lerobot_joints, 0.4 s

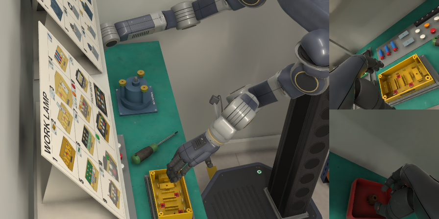R joints 39 53 -62 58 20 -51 37, 685 -335 834, 13 -4 -99, 94 -31 14, 13, tips 15 26 124, 15 67 125, 7 43 73, -10 41 66, -21 40 59. L joints -49 39 76 125 -18 -100 -44, 426 247 939, 0 0 -100, -100 0 0, 96, tips 15 12 123, 21 -106 124, 4 -106 125, -13 -107 122, -28 -104 102. Torso joints 581. Base. Camera 794 1168 2146, -21 -68 -70, -96 27 3
{"right_j1.pos": 38.8, "right_j2.pos": 52.9, "right_j3.pos": -62.3, "right_j4.pos": 57.9, "right_j5.pos": 19.7, "right_j6.pos": -51.1, "right_j7.pos": 37.0, "right_grip.pos": 14, "right_thumb_x.pos": 15.3, "right_thumb_y.pos": 26.5, "right_thumb_z.pos": 124.2, "right_index_x.pos": 15.3, "right_index_y.pos": 66.9, "right_index_z.pos": 125.1, "right_middle_x.pos": 6.6, "right_middle_y.pos": 42.9, "right_middle_z.pos": 73.3, "right_ring_x.pos": -9.6, "right_ring_y.pos": 40.6, "right_ring_z.pos": 65.6, "right_little_x.pos": -21.2, "right_little_y.pos": 40.0, "right_little_z.pos": 58.6, "left_j1.pos": -49.2, "left_j2.pos": 39.2, "left_j3.pos": 76.4, "left_j4.pos": 125.0, "left_j5.pos": -17.7, "left_j6.pos": -100.0, "left_j7.pos": -43.7, "left_grip.pos": 100, "left_thumb_x.pos": 15.1, "left_thumb_y.pos": 12.0, "left_thumb_z.pos": 123.1, "left_index_x.pos": 21.1, "left_index_y.pos": -105.7, "left_index_z.pos": 124.2, "left_middle_x.pos": 4.0, "left_middle_y.pos": -106.2, "left_middle_z.pos": 125.3, "left_ring_x.pos": -12.5, "left_ring_y.pos": -106.9, "left_ring_z.pos": 121.5, "left_little_x.pos": -28.1, "left_little_y.pos": -104.4, "left_little_z.pos": 102.2, "t1.pos": 581.1, "forward.pos": 0.0, "left.pos": 0.0, "turn_left.pos": 0.0}

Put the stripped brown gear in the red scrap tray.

{"right_j1.pos": 53.4, "right_j2.pos": 46.8, "right_j3.pos": -67.6, "right_j4.pos": 79.4, "right_j5.pos": 20.1, "right_j6.pos": -59.4, "right_j7.pos": 32.8, "right_grip.pos": 14, "right_thumb_x.pos": 15.4, "right_thumb_y.pos": 26.4, "right_thumb_z.pos": 124.3, "right_index_x.pos": 15.7, "right_index_y.pos": 66.5, "right_index_z.pos": 125.0, "right_middle_x.pos": 6.6, "right_middle_y.pos": 43.1, "right_middle_z.pos": 73.5, "right_ring_x.pos": -9.6, "right_ring_y.pos": 40.4, "right_ring_z.pos": 64.8, "right_little_x.pos": -21.4, "right_little_y.pos": 39.0, "right_little_z.pos": 59.5, "left_j1.pos": -49.2, "left_j2.pos": 39.2, "left_j3.pos": 76.5, "left_j4.pos": 125.0, "left_j5.pos": -17.6, "left_j6.pos": -100.0, "left_j7.pos": -43.7, "left_grip.pos": 100, "left_thumb_x.pos": 15.1, "left_thumb_y.pos": 12.0, "left_thumb_z.pos": 123.1, "left_index_x.pos": 21.1, "left_index_y.pos": -105.7, "left_index_z.pos": 124.2, "left_middle_x.pos": 4.0, "left_middle_y.pos": -106.2, "left_middle_z.pos": 125.3, "left_ring_x.pos": -12.5, "left_ring_y.pos": -106.9, "left_ring_z.pos": 121.6, "left_little_x.pos": -28.1, "left_little_y.pos": -104.4, "left_little_z.pos": 102.2, "t1.pos": 581.3, "forward.pos": -0.1, "left.pos": 0.1, "turn_left.pos": 0.0}
